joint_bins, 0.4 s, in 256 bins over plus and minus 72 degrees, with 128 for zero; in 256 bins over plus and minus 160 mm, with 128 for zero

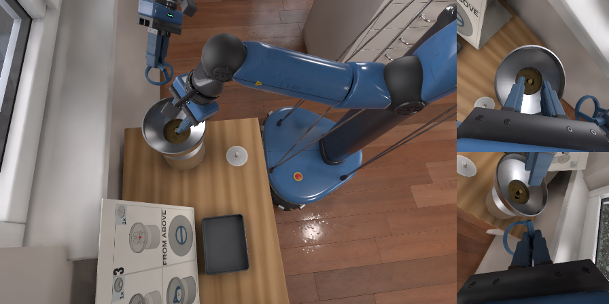R joints -11 28 63 42 -68 41, 648 30 257, 26 68 -69, 52 50 69, 10. L joints -7 9 93 -6 -74 -135, 594 174 226, 47 5 -88, 54 -80 25, 32. Torso joints 845. Base. Camera 506 447 751, -5 -34 -94, -100 4 4

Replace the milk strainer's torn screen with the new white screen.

128 129 127 127 128 128 0 115 132 120 106 121 134 87 128 128 128 128
